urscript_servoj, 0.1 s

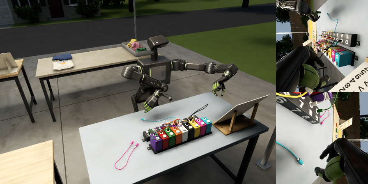R joints 117 24 -125 113 86 -108 105, 402 -233 100, -38 -49 -79, 79 -61 0, 12, tips 15 28 124, 15 66 126, 6 43 75, -10 40 66, -21 39 60. L joints 88 49 -64 65 123 -78 -112, 608 259 240, 65 -29 -70, 41 91 0, 13, tips 15 -27 124, 16 -66 126, 7 -44 74, -10 -40 66, -21 -39 59. Torso joints 362. Base. Camera 1524 -659 935, -83 27 -49, 33 94 -4
servoj([2.0403, 0.4105, -2.1809, 1.9763, 1.4944, -1.8773, 1.8325]) # right
rq_move(222) # right
set_thumb([0.015, 0.028, 0.124]) # right
set_index([0.015, 0.066, 0.126]) # right
set_middle([0.006, 0.043, 0.075]) # right
set_ring([-0.010, 0.040, 0.066]) # right
set_little([-0.021, 0.039, 0.060]) # right
servoj([1.5437, 0.8630, -1.1125, 1.1366, 2.1542, -1.3636, -1.9619]) # left
rq_move(220) # left
set_thumb([0.015, -0.027, 0.124]) # left
set_index([0.016, -0.066, 0.126]) # left
set_middle([0.007, -0.044, 0.074]) # left
set_ring([-0.010, -0.040, 0.066]) # left
set_little([-0.021, -0.039, 0.059]) # left
set_torso([0.362])
set_base([0.000, 0.000, 0.0000])

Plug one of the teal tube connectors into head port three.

servoj([1.9892, 0.3915, -2.2392, 1.9720, 1.4662, -1.9017, 1.8156]) # right
set_middle([0.006, 0.043, 0.074]) # right
set_little([-0.021, 0.039, 0.059]) # right
set_thumb([0.015, -0.028, 0.124]) # left
set_index([0.015, -0.067, 0.125]) # left
set_little([-0.021, -0.039, 0.060]) # left
set_base([0.000, 0.000, -0.0002])
